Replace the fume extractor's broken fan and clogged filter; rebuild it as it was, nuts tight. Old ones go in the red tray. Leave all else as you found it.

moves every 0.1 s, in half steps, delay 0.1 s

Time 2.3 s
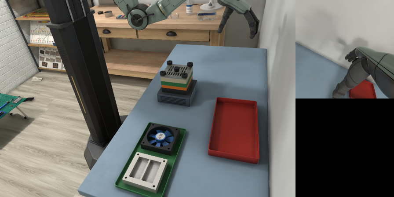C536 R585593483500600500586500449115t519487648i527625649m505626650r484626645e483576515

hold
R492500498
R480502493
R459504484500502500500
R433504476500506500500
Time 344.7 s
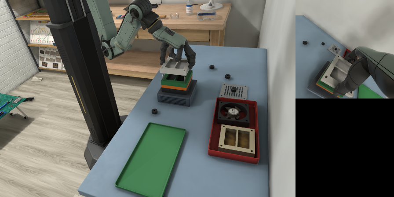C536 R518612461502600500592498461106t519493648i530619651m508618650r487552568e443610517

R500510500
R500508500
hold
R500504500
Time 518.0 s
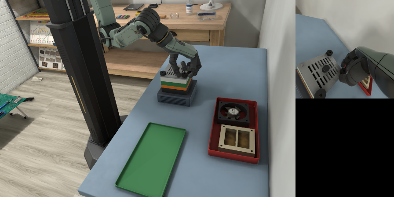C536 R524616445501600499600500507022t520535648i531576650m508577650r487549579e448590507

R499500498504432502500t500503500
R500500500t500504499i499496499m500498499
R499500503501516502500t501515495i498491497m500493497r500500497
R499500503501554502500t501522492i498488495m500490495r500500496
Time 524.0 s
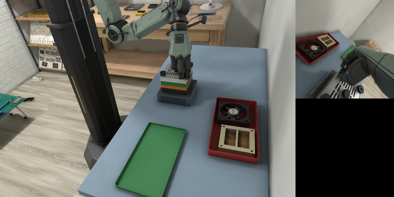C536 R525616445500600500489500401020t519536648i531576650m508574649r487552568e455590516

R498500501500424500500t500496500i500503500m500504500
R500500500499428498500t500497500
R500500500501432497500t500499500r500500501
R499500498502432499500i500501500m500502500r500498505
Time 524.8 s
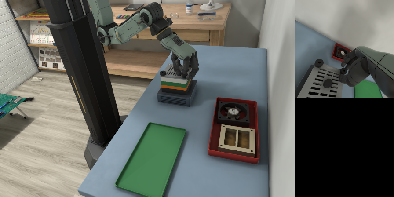C536 R524616445500600500582500443028t519533648i531580650m508580649r487548577e443592518

R499502498503430501500r500500502
R499502498501426502500
R500500500500422500500r500500501
R500500500503420501500t500499500
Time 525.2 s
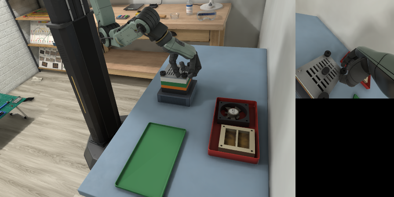C536 R524616445500600499600500495028t520532648i531580650m508580649r487548579e447591509

R499500498503424501500t500503500i500496500m501497500
R499500498503434501500i500495500m501496500
R500500500503458501500i500495500
R500498500501484502500t500503500i500496500m500496500
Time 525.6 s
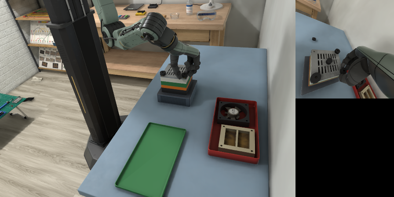C536 R524616445501600500589499546022t520535648i531576650m508577649r487549580e454586496

Ri500499500
R499500503501500502500t500503501
Rt501509498i499494498m499496499r500500499
R500500500500518500500t503523492i498487496m499490496r500500496
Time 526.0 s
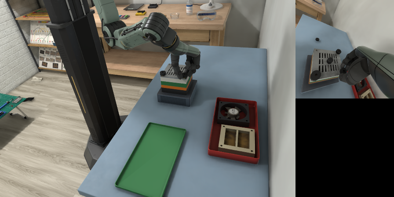C536 R524616445500600500587500549019t519536649i531575650m508574650r487549580e455585494

R500502500500544500500
R499500503500564500500t502516495i498490497m500494497r500500496
R499500503500576500500r500500497
R499500503500580500500t502517495m500494497r500500497
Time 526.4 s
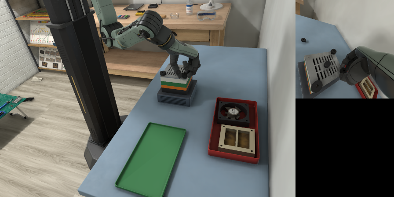C536 R524616445500600501599500515016t519538648i531574650m508573649r487549575e451588501

R499500503498578501500t502518494i498489497m500493497r500501497
R501500502498574501500
R501500502497572499500t503516495i498490497r500501497
R501500502497568499500m499494498r500501497
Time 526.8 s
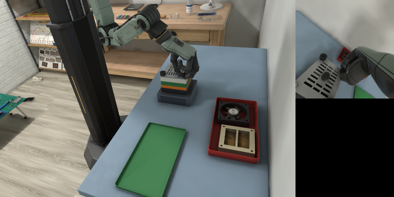C536 R524616445500600501591500458016t519538648i531573650m508573649r487550571e445592513

R501500502498566501500t503515495i498491497r500501497
R501500502500568500500m500495498r500501498
R501500502500568500500t502514496r500501499
R501500502498568501500t503515496
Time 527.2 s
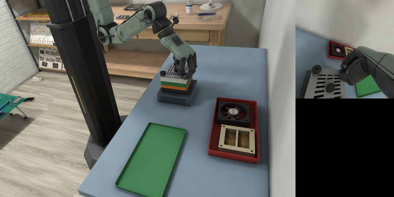C536 R524616445501600501558500418016t519538648i530574650m508573649r487551568e443593519

R501500502499570503500t503515495m500494497
R503500501501572502500
R503500501501576502500
R503500501499572503500t501508498i499495499m500497499
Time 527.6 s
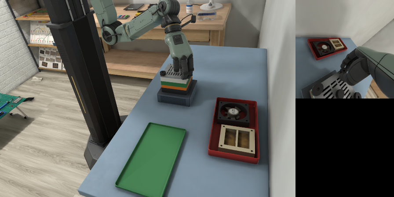C536 R524616445501600500508500400016t519537648i530573650m508573649r487551568e448592518

R503500501499562503500t500501500i500501500m500500501
Rt500499500m500501500
R501500502501486502500i500501500m500501500
R500500500501450502500t501500500i500501500
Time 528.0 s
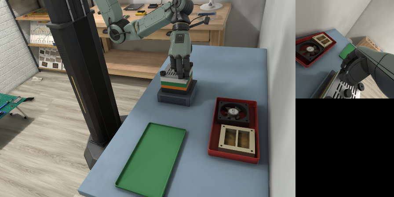C536 R525616445501600499475499403020t518536648i531575650m508574649r487551568e457590515

R498500501500432500500t501499500i500501500m500501500
R498500501500426500500t500496500i500504500m500504500
R500500500500426500500t500497500i500503500m500505500
R500500500502428499500t500499500
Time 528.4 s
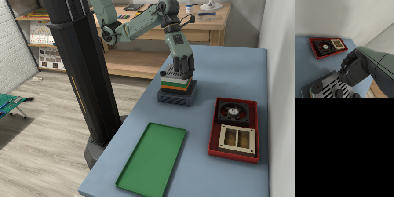C536 R524616446500600500526500403025t519533648i531578650m508577649r487551568e448592518

R500500500501432497500i500502500r500498505
R497500499501432497500t500500501r500499506
R497500499500432500500r500499506
R499500498500434500500r500499506
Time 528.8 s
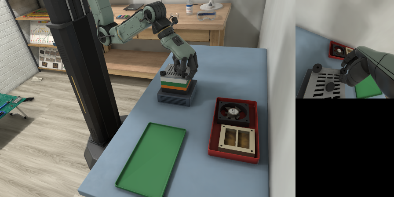C536 R524616445500600500571500430028t519533649i531580650m508580649r487550573e443593519

R502500499502434499500r500499505
R500500500502430499500t501499500r500499504
R499500498502428499500t501502500i500498500
R499500498502424499500t500506500i500495500m500497501
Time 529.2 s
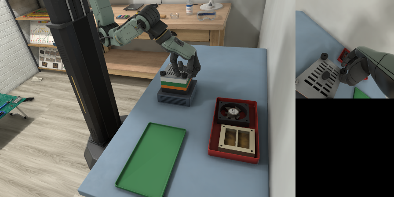C536 R524616445500600500597500475029t519532649i531580650m508580649r487549579e445592513

R499500498502420499500i500494500m500496501
R501500497501422502500t500505500i500495500m500495500
R501500497501430502500t500503499i500499499m500499499
R502500499503456501500t500508497i499497498m500498498r500500499
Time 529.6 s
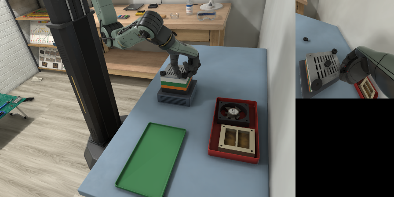C536 R524616445500600499595500532019t520537649i531575650m508576650r487548579e451588500

R500500500503506501500t500513496i499495498m500496498r500500496
R501498502501548502500t500518494i499493498m500493497
R499498503501572502500t501525491i499489497m499490496r500500496
R501498502500580500500t503525491i498489496m499490496r500500497
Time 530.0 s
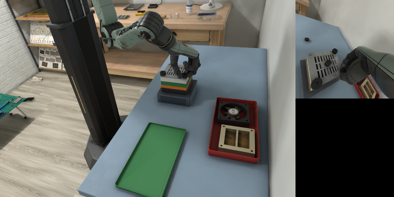C536 R524617445500600500598500521016t519539648i531574649m508575649r487548576e452587499

R503498501500580500500r500500497
R503498501498578501500t504523492r500501497
R503498501497574499500t504522492i498490497r500501497
R503498501497570499500t504521493i499491497m500492497r500501497
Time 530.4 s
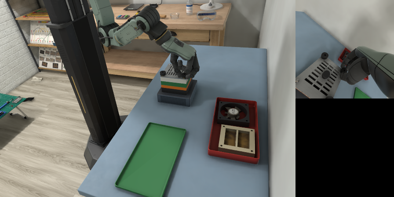C536 R524617445500600501593501463015t518540648i530573649m508574649r487549571e445591512

R503498501500568500500r500501497
R502498499500568500500t504520493m500493497
R502498499498568501500t504518494i498492498r500502498
R503498501498568501500
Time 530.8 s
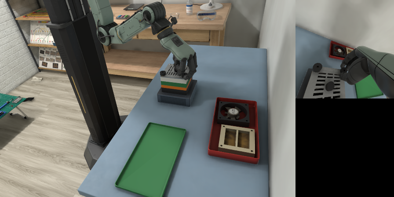C536 R524617446501600501562500422015t519540648i531573649m508574649r487550568e443593519

R503498501498570501500m500494498
R502498499498572501500t503517495i498492498
R502498499500576500500t503516495
R502498499501576502500t502511497i499495498m500496498
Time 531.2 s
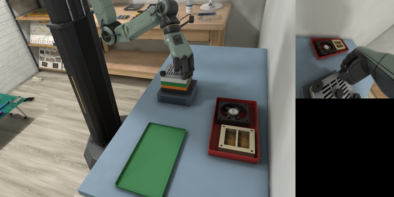C536 R524617446501600500514500401015t519539648i531573650m508574649r487552567e447592519

R502498499499566503500t501503499i500498499m500499499
R502498499499548503500t500500499i500501500m500501500
R500498500501506502500t501500500
R500498500501464502500t501500500i500501500m500501500
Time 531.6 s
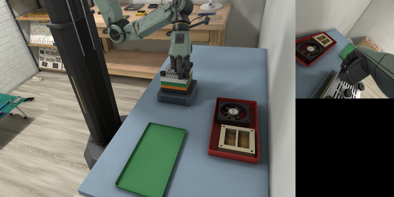C536 R525617446501600499474500404018t518538648i531574650m508576649r487552567e457590515

R497500499500438500500t501500500i500501500
R497500499500426500500t500497500i500503500m500503500
R497500499500426500500t499496500i500504500m500504500
R498500501499430498500m500502500
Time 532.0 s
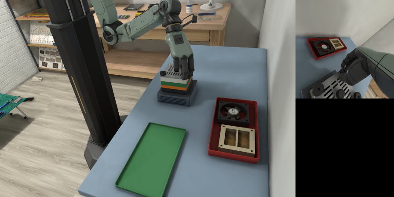C536 R524616445500600500521500402023t520535648i531577650m508578649r487552567e449592518

R498500501501432497500i500502500r500499503
R498502501502432499500t500499500r500498506
R499500498500432500500i500501500m500500501r500499506
R499500498499432498500r500499507
